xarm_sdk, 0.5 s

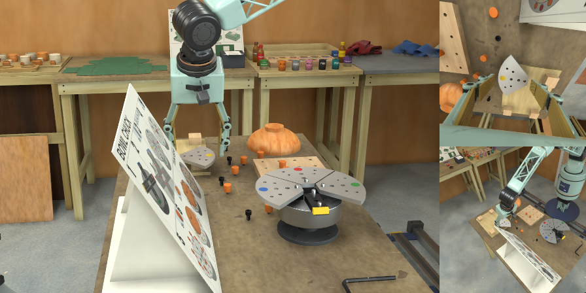R 1036 18 62, -1 -34 -94, 100 -3 0, 106. Base. Camera 1117 1251 507, -11 -94 -34, -99 11 -1
arm.set_servo_cartesian([1035.8, 17.8, 62.5, -180.0, 20.1, 88.2])
arm.set_gripper_position(510)
base.move(0.0, 0.0, 0.0)

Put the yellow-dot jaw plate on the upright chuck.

arm.set_servo_cartesian([1035.9, 17.6, 60.2, -180.0, 20.2, 88.4])
arm.set_gripper_position(302)
base.move(0.0, 0.2, 0.0)
